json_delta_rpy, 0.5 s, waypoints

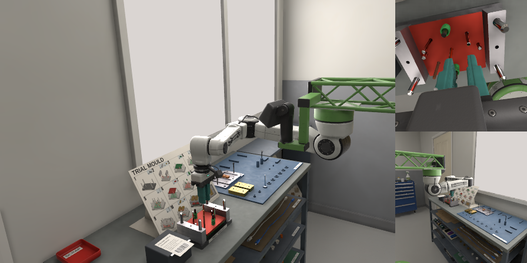R 725 333 132, 0 -1 -100, 0 -100 1, 20. Base. Camera 59 1229 717, 58 -77 -26, -81 -59 -6

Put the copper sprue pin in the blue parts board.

{"arm": {"position": {"x": -7.2, "y": 19.6, "z": -9.4}, "rotation": {"roll": 0.2, "pitch": -0.1, "yaw": 0.0}}, "base": {"forward": 0.1, "left": -0.1, "turn_left": 0.0}}
